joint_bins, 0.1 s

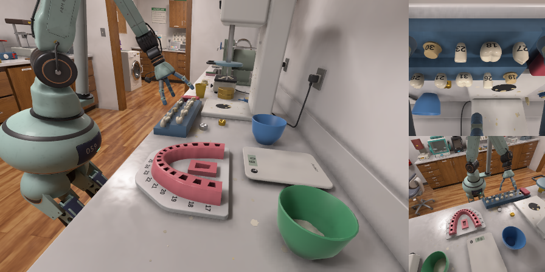R joints -48 6 133 -69 30 46, 335 248 86, 50 1 -86, 43 86 26, 142, tips 0 -82 147, 71 41 147, -71 41 147. Torso joints 244. Base. Camera 557 -659 326, -8 90 -43, 99 12 7

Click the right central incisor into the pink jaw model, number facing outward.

128 125 127 134 129 121 255 128 128 128 128 128 128 128 128 128 128 128 128 128
